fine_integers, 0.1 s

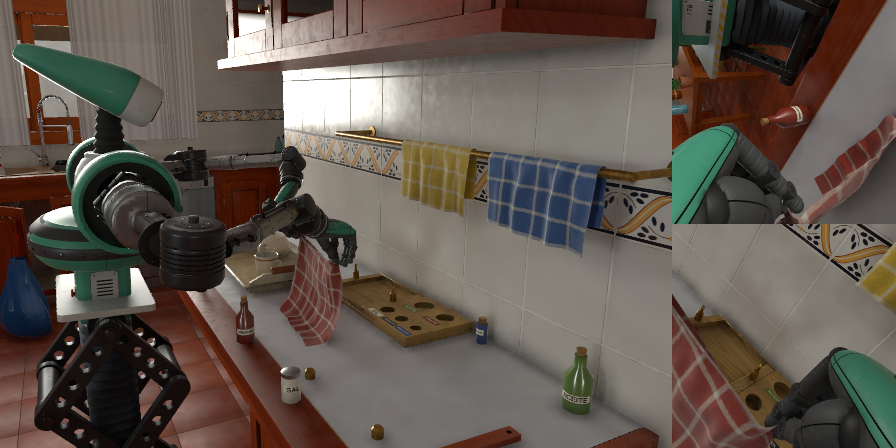R 462 -201 208, 25 22 -94, 87 38 32, 0, tips 12 48 124, 22 50 125, 0 54 127, -13 47 122, -27 49 110. L 461 34 216, 27 -59 -76, 96 12 25, 0, tips 10 -54 120, 21 -44 123, 1 -56 129, -12 -47 122, -28 -49 109. Base. Camera -86 -1313 591, 43 87 -23, 90 -45 -1
46172,-20140,20819,16250,25312,4889,0,1159,4823,12350,2156,4953,12543,45,5377,12668,-1260,4695,12186,-2722,4921,10966,46132,3445,21644,17103,17715,-3247,0,963,-5355,12049,2059,-4358,12319,132,-5640,12864,-1216,-4686,12162,-2800,-4894,10946,0,0,0

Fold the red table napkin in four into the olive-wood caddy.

48254,-20086,20012,16618,23878,4895,0,2010,8428,10229,1835,2760,11440,461,3957,11968,-1259,4772,12185,-2758,4960,10963,48264,3458,20826,17001,17495,-2778,56,2024,-7988,10350,1869,-2750,11391,496,-3774,11912,-1215,-4760,12160,-2788,-4980,10944,-5,-4,-1
